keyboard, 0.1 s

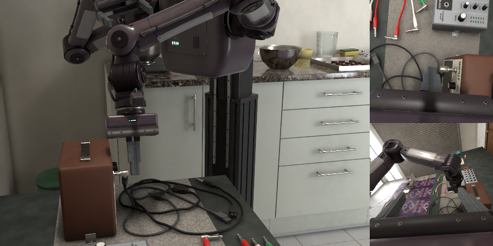R -149 54 1202, 47 27 -84, -88 25 -41, 110. L -110 368 888, 8 93 -35, -98 0 -21, 0. Camera 505, 0 28 96, 100 0 0

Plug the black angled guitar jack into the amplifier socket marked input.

L> s3
